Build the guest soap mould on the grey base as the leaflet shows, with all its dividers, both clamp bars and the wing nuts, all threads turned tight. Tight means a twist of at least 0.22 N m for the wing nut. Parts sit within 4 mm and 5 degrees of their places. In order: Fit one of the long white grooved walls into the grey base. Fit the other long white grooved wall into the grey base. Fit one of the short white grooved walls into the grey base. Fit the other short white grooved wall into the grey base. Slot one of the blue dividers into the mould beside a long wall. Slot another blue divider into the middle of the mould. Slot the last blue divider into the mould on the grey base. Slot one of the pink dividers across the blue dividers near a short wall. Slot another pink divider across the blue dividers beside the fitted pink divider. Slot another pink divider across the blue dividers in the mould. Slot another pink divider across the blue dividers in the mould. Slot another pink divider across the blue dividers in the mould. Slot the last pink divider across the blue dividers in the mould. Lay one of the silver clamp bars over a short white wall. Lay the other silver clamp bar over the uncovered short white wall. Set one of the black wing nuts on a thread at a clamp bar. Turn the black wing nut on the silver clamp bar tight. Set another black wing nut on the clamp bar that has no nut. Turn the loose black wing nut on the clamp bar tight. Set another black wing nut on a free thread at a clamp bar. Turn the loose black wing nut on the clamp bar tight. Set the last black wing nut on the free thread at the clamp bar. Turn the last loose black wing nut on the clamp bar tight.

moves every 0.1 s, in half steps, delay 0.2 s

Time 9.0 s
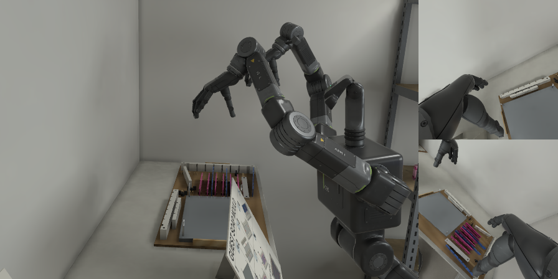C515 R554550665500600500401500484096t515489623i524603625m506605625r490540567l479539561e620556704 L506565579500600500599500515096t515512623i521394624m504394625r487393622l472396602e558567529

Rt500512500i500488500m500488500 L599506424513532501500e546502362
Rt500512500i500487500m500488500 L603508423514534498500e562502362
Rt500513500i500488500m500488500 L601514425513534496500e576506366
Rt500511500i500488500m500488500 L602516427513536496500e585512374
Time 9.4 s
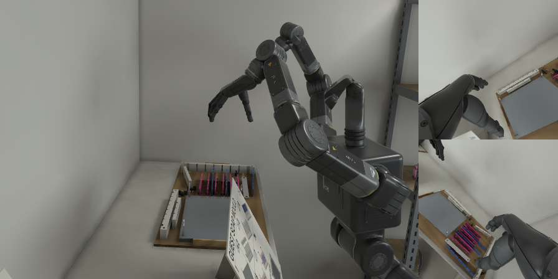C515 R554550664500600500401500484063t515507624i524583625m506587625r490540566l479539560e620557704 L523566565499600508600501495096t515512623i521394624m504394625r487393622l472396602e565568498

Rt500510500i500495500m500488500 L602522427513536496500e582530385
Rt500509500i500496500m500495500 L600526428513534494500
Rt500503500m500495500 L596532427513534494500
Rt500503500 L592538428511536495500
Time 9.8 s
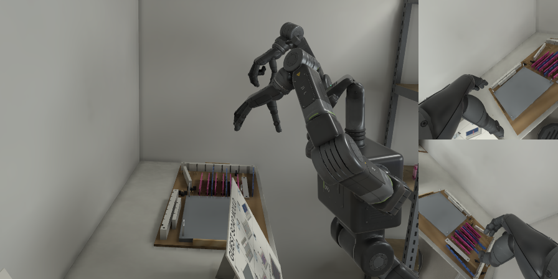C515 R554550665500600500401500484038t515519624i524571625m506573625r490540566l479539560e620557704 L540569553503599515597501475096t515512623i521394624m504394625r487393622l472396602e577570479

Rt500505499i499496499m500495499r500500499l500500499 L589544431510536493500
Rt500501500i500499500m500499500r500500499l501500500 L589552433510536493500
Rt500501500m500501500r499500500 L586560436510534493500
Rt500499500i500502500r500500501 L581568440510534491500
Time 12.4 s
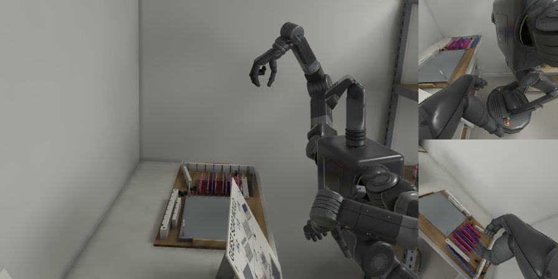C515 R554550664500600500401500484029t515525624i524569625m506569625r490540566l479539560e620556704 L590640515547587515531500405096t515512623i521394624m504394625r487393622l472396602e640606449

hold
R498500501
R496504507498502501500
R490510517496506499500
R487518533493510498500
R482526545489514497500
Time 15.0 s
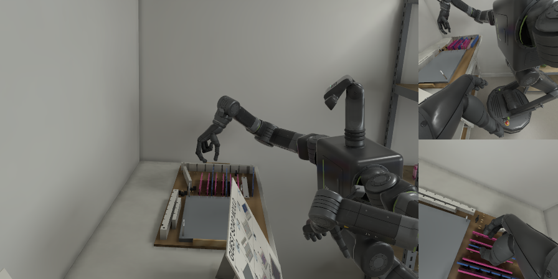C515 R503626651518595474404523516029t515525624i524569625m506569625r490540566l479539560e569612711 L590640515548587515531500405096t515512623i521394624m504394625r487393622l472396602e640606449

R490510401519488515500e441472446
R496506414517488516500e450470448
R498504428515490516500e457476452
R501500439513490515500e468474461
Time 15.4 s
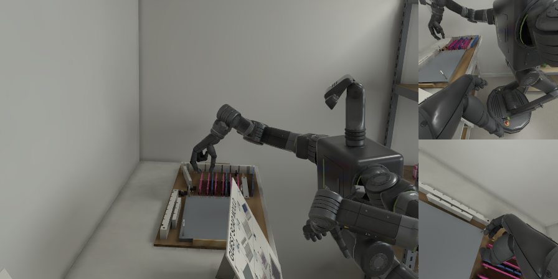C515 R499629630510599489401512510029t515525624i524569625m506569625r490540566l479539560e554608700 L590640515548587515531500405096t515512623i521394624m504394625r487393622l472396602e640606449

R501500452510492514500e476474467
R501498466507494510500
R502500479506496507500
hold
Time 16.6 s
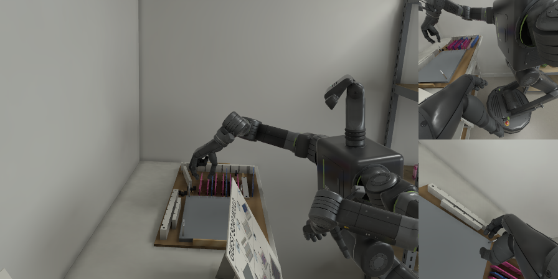C515 R499630617499600500400499503029t515525624i524569625m506569625r490540566l479539560e545602690 L590640515548587516531500405096t515512623i521394624m504394625r487393622l472396602e640606449

hold
hold
R487498477
R473498449
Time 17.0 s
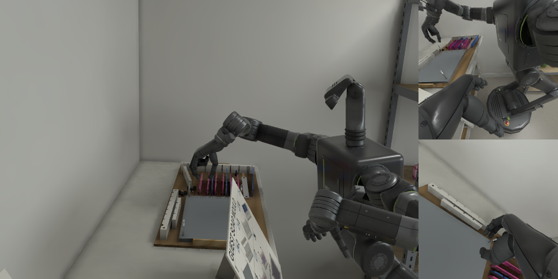C515 R499630617499600500400499504029t515525624i524569625m506569625r490540566l479539560e546602690 L590640515548587516531500405096t515512623i521394624m504394625r487393622l472396602e640606449

R459500422e456490425
R453500409e454490413
R449502400e458488404
R449504400
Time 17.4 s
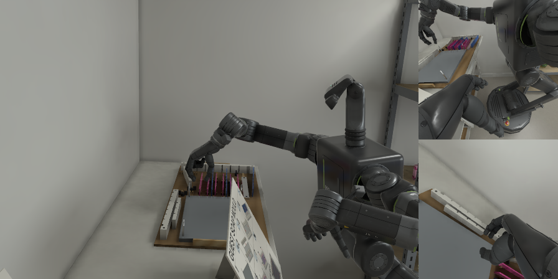C515 R494630609500600500400500503029t515525624i524569625m506569625r490540566l479539560e540601682 L590640515548587515531500405096t515512623i521394624m504394625r487393622l472396602e640606449

R447506403
R449512402
R450516404
R450524406
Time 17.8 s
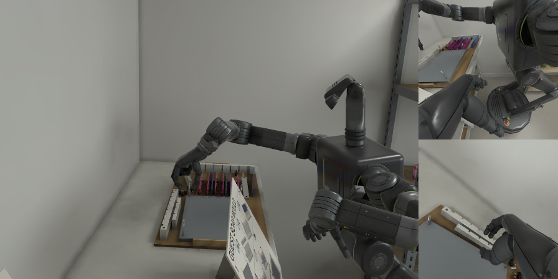C515 R482631587500600501400500504029t515525624i524569625m506569625r490540566l479539560e531600657 L590640515548587516531500405096t515512623i521394624m504394625r487393622l472396602e640606449

R453534414497502503500
R460544426
R474550451499500502500e501520444
R487548477e501518473
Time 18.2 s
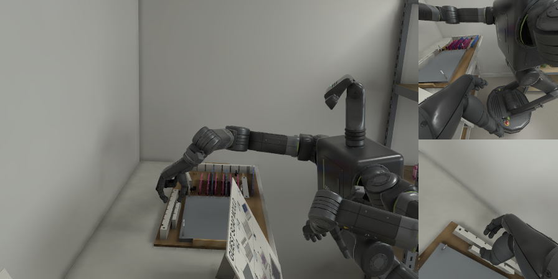C515 R473636571500600500400500504029t515525624i524569625m506569625r490540566l479539560e529601642 L590640515548587516531500405096t515512623i521394624m504394625r487393622l472396602e640606449

R494532493
hold
hold
hold
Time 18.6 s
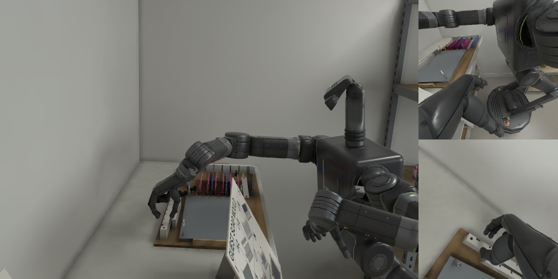C515 R469645564500600500400500504029t515525624i524569625m506569625r490540566l479539560e529605634 L590640515548587516531500405096t515512623i521394624m504394625r487393622l472396602e640606449

hold
R504510505
R506522507
R505530505
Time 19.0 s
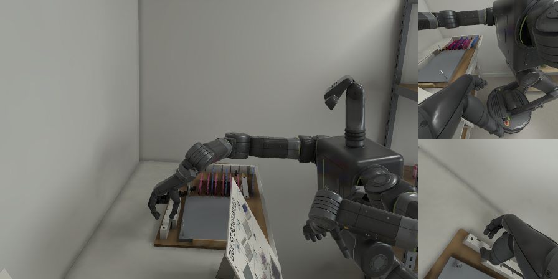C515 R469645564499600500400499504029t515525624i524569625m506569625r490540566l479539560e529605634 L590640515548587516531500405096t515512623i521394624m504394625r487393622l472396602e640606449

R502526501
R501520502
R501514502t500502500i500497500m500497500
Rt500504500i500495500m500495500
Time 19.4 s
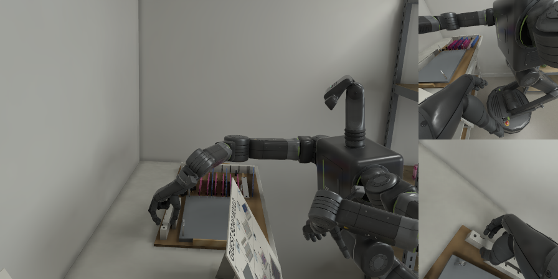C515 R469651564499600500400499504029t515525624i524569625m506569625r490540566l479539560e529608635 L590640515548587516531500405096t515512623i521394624m504394625r487393622l472396602e640606449

R501502502i500495500m500495500
Rt500503500i500495500m500495500
Rt500503500i500495500m500495500
Rt500503500i500495500m500495500
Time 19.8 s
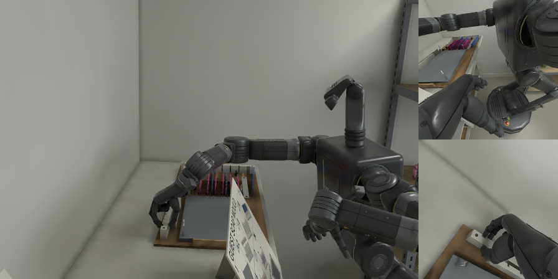C515 R469652564499600500400499504021t515528624i524564625m506564625r490540566l479539560e529609635 L590640515548587516531500405096t515512623i521394624m504394625r487393622l472396602e640606449

Rt500499500i500495500m500500499
Rt500503499i499498499m500498498r500500499
Rt501509498i499497499m500495498r500500497l500500498
Rt501513497i499496498m500494498l500500497
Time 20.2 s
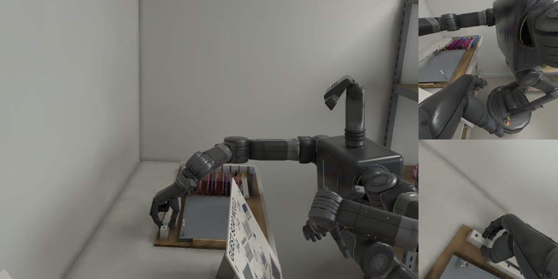C515 R469652564499600500400499504018t515528624i524560626m506562625r490540566l479539560e529609635 L590640515548587516531500405096t515512623i521394624m504394625r487393622l472396602e640606449

R501496504t501510498m500495499r500500497
R501492504i499495498m500494498r500500497l501500497
R502492501r500500497
R501492498t501510497r500500497l501501498
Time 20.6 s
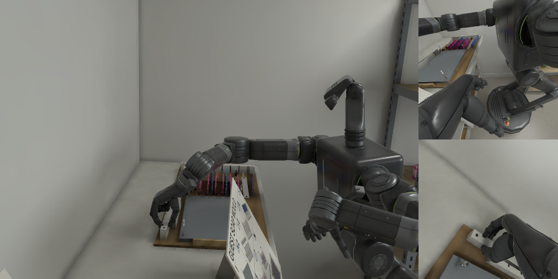C515 R469652564499600500400499504015t515531624i524560625m506561625r490540562l479539556e529609635 L590640515548587516531500405096t515512623i521394624m504394625r487393622l472396602e640606449

R501496489r500500497l500500498
R501496481t501511497l500500498
R502496472m499494498r500501497l500500498
R503494466l500501498
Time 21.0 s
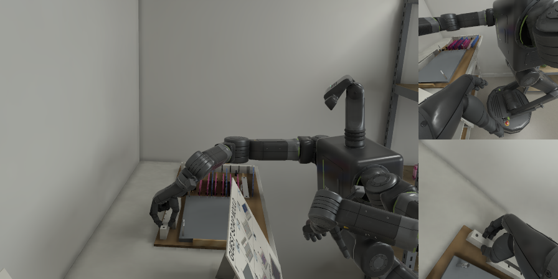C515 R469652563499600500400499504015t515531624i524559625m507561625r490540559l479539554e529609634 L590640515548587516531500405096t515512623i521394624m504394625r487393622l472396602e640606449

R501494460t502513496i499494498m500493497
R501496458t502514496m500492497r499501499l500501499
R501496458l500501499
R501496460r499501499
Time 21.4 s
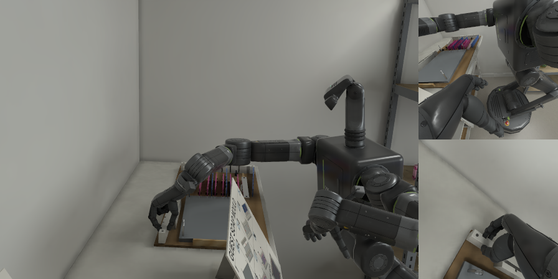C515 R469652555499600500400499504014t515531624i524559625m506561625r491541557l479540552e530609627 L590640515548587516531500405096t515512623i521394624m504394625r487393622l472396602e640606449

R502496464m500491497r500502499
R502496470
R502496477
R500496485
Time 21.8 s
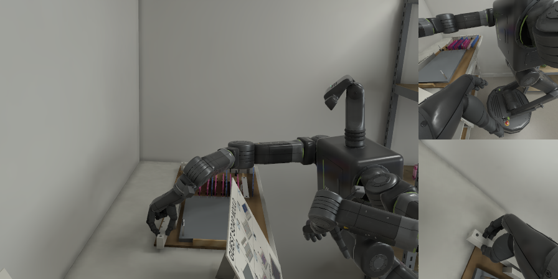C515 R468652547500600500400500504014t515531624i524559625m506561626r490542556l478541551e532609617 L590640515548587516531500405096t515512623i521394624m504394625r487393622l472396602e640606449

R502498491
R502500499
R502502501t501507498i499497499m499496498
Rt501500500i500500501m500499500
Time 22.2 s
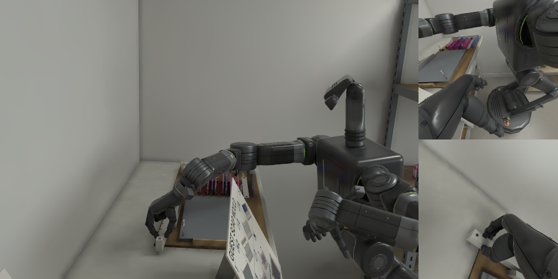C515 R468652544499600500400499504014t515531624i524559625m507561626r490543556l478541551e534608613 L590640515548587516531500405096t515512623i521394624m504394625r487393622l472396602e640606449

Rt500499500i500501500m500501500
Rt500499500i500501500m500502500
Rt500499500i500502500m500502500
Rt500498500i500503500m500503500
Rt500494500i500509500m500507500r500498504l500500502
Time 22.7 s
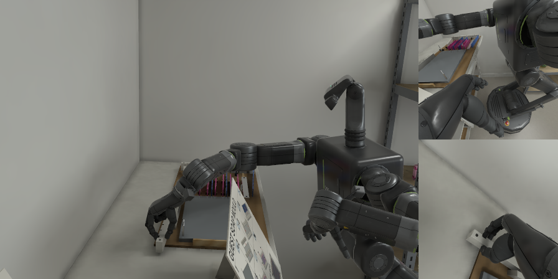C515 R468652544499600500400499504019t515529624i524561625m506563626r490543556l478541551e534609612 L590640515548587516531500405096t515512623i521394624m504394625r487393622l472396602e640606449

Rt500495500i500507500m500506499r500499504l500499503
Rt500498500r500498507l501498506
Rl500499504
Rr500500503l500500503
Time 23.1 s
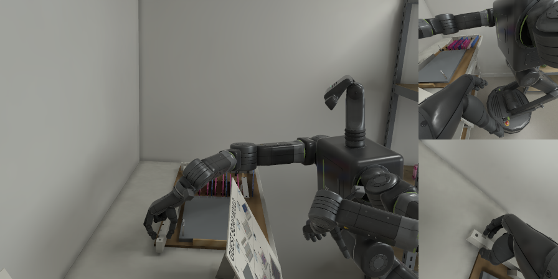C515 R468652544499600500400499504030t515524624i524569626m506570625r490541560l478540554e534609612 L590640515548587516531500405096t515512623i521394624m504394625r487393622l472396602e640606449

Rr500500502l500500502
Rr500500502
Rm500499500l500500502
Rr500500502
Rl501500501
hold
R502492501
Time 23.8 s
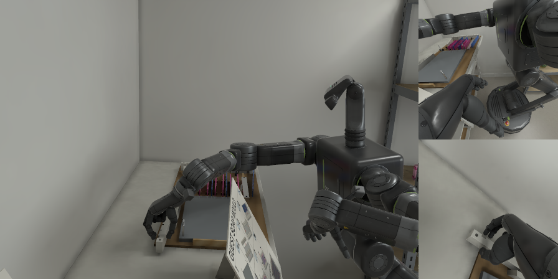C515 R468652544499600500400499504030t515524624i524569626m506569625r490541566l478540559e534609612 L590640515548587516531500405096t515512623i521394624m504394625r487393622l472396602e640606449

R502470506e500478500
R502446514
R501442548
R503456582
R501476606
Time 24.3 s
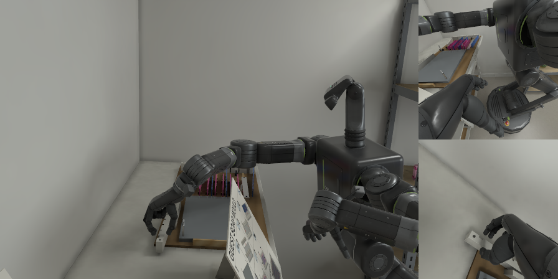C515 R468647545499600500400499504030t515524624i524569626m506569625r490541566l479540559e533605613 L590640515548587516531500405096t515512623i521394624m504394625r487393622l472396602e640606449

R502490601
R504510578e489506578
R504520551
R503518524
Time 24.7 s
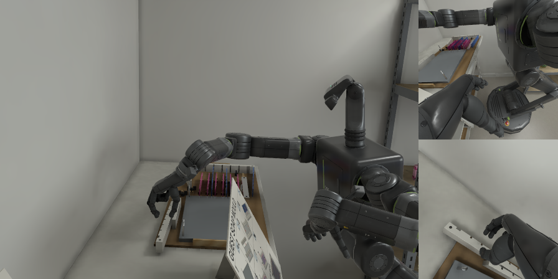C515 R469642562499600500400499504030t515524624i524569626m506569625r490541566l479540559e529604632 L590640515548587516531500405096t515512623i521394624m504394625r487393622l472396602e640606449

hold
R501500504
hold
hold
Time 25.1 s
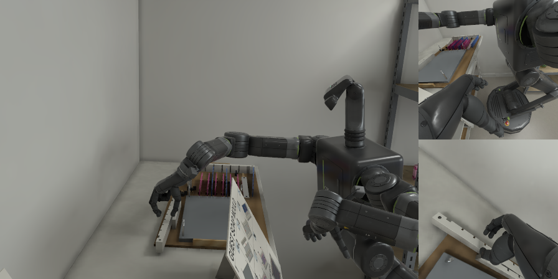C515 R469645568499600500400499504030t515524624i524569626m506569625r490541566l479540559e529606639 L590640515548587516531500405096t515512623i521394624m504394625r487393622l472396602e640606449

hold
R503510503500504500500
R505522505500506500500
R507530504
R503524503
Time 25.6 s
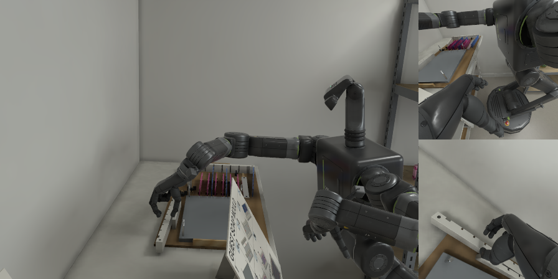C515 R469646569499600500400499505030t515524624i524569626m506569625r490541566l479540559e529606639 L590640515548587516531500405096t515512623i521394624m504394625r487393622l472396602e640606449

R503520503
R502514501t500503500i500497500m500498500
R502506501t500505500i500494500m500495500
R501502502
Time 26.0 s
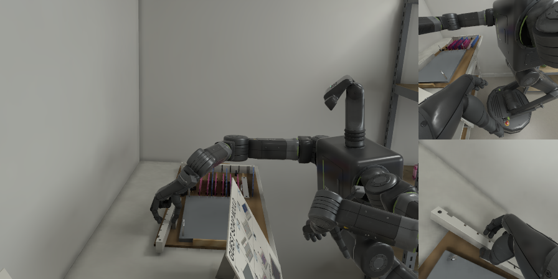C515 R470652569499600500400499507029t515525624i524569626m506569625r490541566l479540559e529609640 L590640515548587516531500405096t515512623i521394624m504394625r487393622l472396602e640606449

Rt500504500i500494500m500495500
Rt500504500i500494500m500495500
Rt500504500i500499500m500495500
Rt500504499i499496499m500499499r500500499
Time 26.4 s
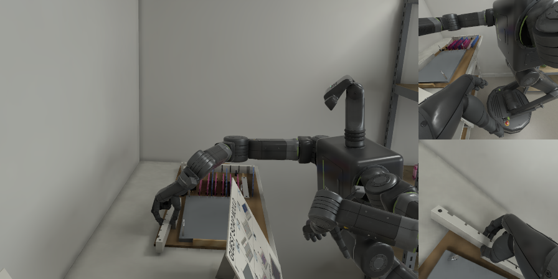C515 R470652569499600500400499507018t515530625i524562626m506563625r490541566l479540559e529610640 L590640515548587516531500405096t515512623i521394624m504394625r487393622l472396602e640606449

Rt501513496i498492497m499495497r500500497l500500498
Rt502521492i498488495m499491495
Rt502523491i498487495m499489495r500500497l500500497
R502486501i498486495r500500497
R502466501r500500497l501501498
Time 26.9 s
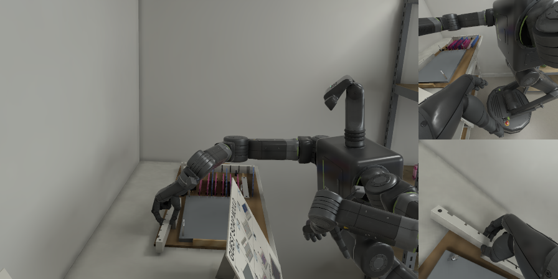C515 R470653569499600500400499507015t515532624i524561626m506562625r490541564l479540558e529610640 L590640515548587516531500405096t515512623i521394624m504394625r487393622l472396602e640606449

R502436501r500500497l501501498
R503410503r500500497l500501498e503452495
R521402509e503446503
R553410518502498499500i497487496m500489495r500501497l500500498e504450522
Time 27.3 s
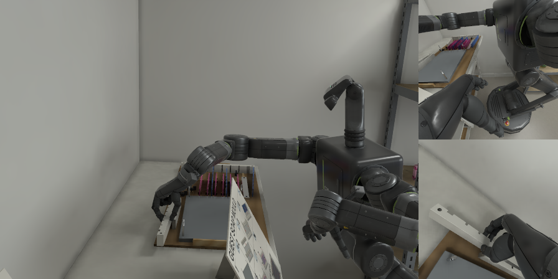C515 R470645569499600500400499507015t515532624i524561625m506562625r490541560l479541555e529605639 L590640515548587516531500405096t515512623i521394624m504394625r487393622l472396602e640606449

R582434526504498499500e504464534
R598452530504498499500l500501498
R605470533504498499500r499501499
R607478534506498498500e505484538
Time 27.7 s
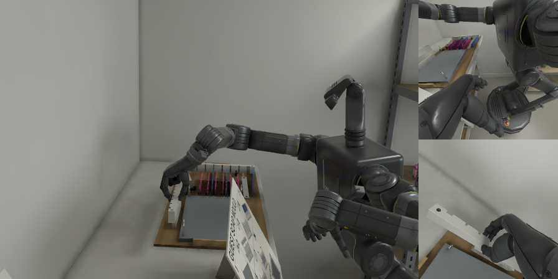C515 R479631571499600501400499506015t515532624i524561626m506562625r490541557l479541553e529598644 L590640515548587516531500405096t515512623i521394624m504394625r487393622l472396602e640606449

R609484533506498498500e510458537
R609488531506498498500r500501499l500500499e517436537
R611490533e524418533
R612494535505498496500e530414527
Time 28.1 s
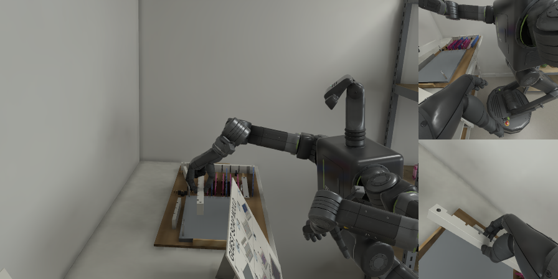C515 R499626576499600503400499504015t515532624i524561626m506562625r490542557l478542551e531594652 L590640515548586516531500405096t515512623i521394624m504394625r487393622l472396602e640606449

R610498535505498496500e536412517
R604504531e529434508
R586510525504498499500e526446503
R562522520e518464497
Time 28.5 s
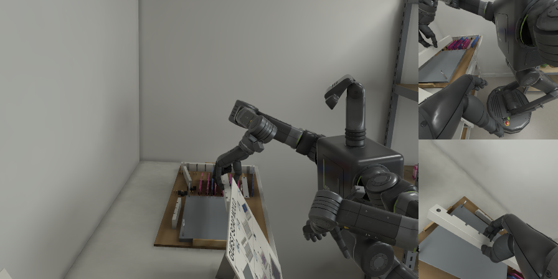C515 R521625582500600506400499503015t515532624i524561626m506562625r490543556l478542551e536578658 L590640515548586516531500405096t515512623i521394624m504394625r487393622l472396602e640606449

R537524512
R517514508501500498500
hold
hold
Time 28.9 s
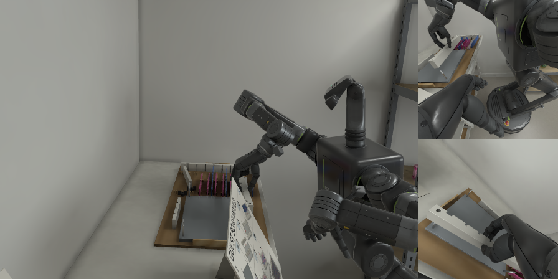C515 R534629585499600508400499502015t515532624i524561626m506562625r490543556l478542551e540570658 L590640515548587516531500405096t515512623i521394624m504394625r487393622l472396602e640606449

hold
R500502500502504501500
R500508500503506503500
R500514500504508505500
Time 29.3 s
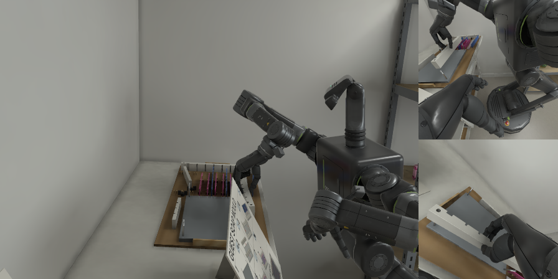C515 R535630586500600508400500502015t515532624i524561626m506562625r490543556l478542551e540570658 L590640515548587516531500405096t515512623i521394624m504394625r487393622l472396602e640606449

R501514502502508506500
hold
hold
hold
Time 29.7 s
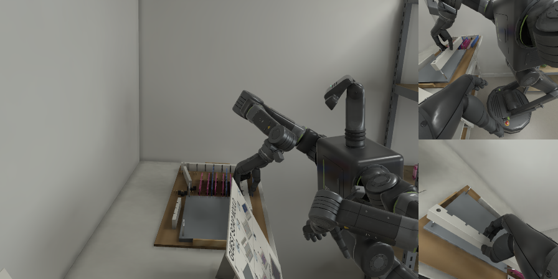C515 R534632585498600510400497506015t515532624i524561626m506562625r490543556l478542551e539571654 L590640515548587516531500405096t515512623i521394624m504394625r487393622l472396602e640606449

R501498502
R501502502t504522492
R501504502501498502500
R501508502
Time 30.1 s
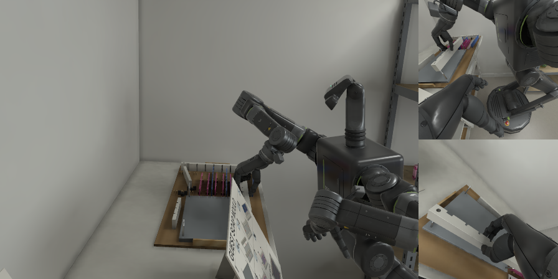C515 R534633586497599510400497507015t515532624i524561626m506562625r490543556l478542551e539571654 L590640515548587516531500405096t515512623i521394624m504394625r487393622l472396602e640606449

R501508502
R502510501
R501498502
hold
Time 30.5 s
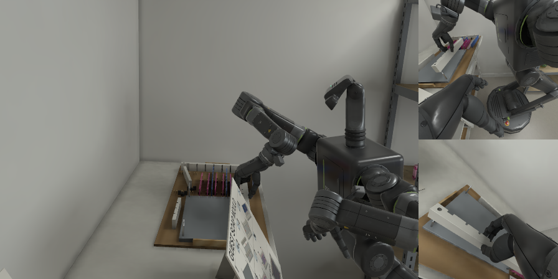C515 R534635585496599510400496506014t515532624i524561626m506562625r490543556l478542551e539571653 L590640515548587516531500405096t515512623i521394624m504394625r487393622l472396602e640606449

hold
hold
hold
hold
R501496504
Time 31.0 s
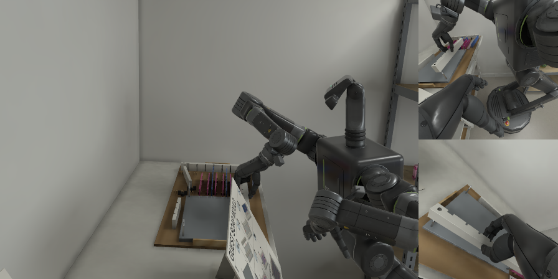C515 R534635585497599510400496506015t515532624i524561626m506562625r490543556l478542551e538572653 L590640515548587516531500405096t515512623i521394624m504394625r487393622l472396602e640606449

R501494504
R501490502
R502490501
R503492503500498500500
hold
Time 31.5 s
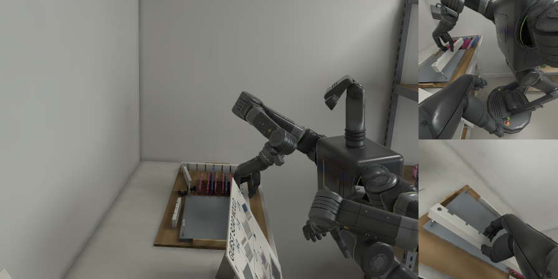C515 R534634586497599510400496506015t515532624i524561626m506562625r490543556l478542551e539571654 L590640515548587516531500405096t515512623i521394624m504394625r487393622l472396602e640606449

hold
hold
hold
R501500502500498500500
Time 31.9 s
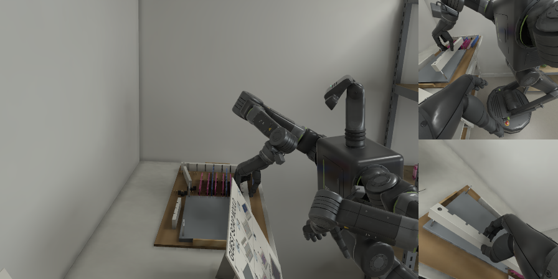C515 R535633586496599510400496505015t515532624i524561626m506561625r490543556l478542551e539571654 L590640515548587516531500405096t515512623i521394624m504394625r487393622l472396602e640606449

R501502502499498498500
R501506502
R501508502
R501508502
R501504502
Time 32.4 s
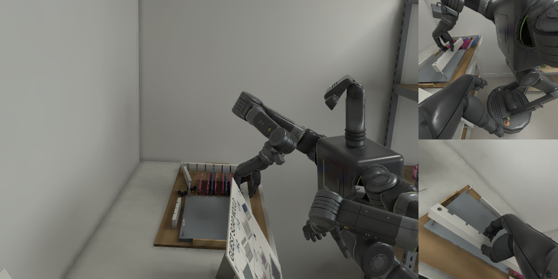C515 R535634586497600509400497504015t515532624i524561626m506561625r490543556l478542551e539572655 L590640515548587516531500405096t515512623i521394624m504394625r487393622l472396602e640606449

hold
hold
hold
R501510502
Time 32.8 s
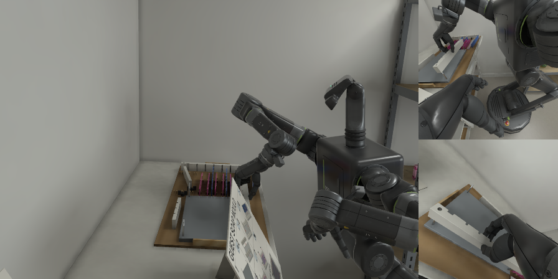C515 R535636586497600509400497504015t515532624i524561626m506561625r490543556l478542551e538573654 L590640515548587516531500405096t515512623i521394624m504394625r487393622l472396602e640606449

R501522502
R501528502
R501520502
R501510502
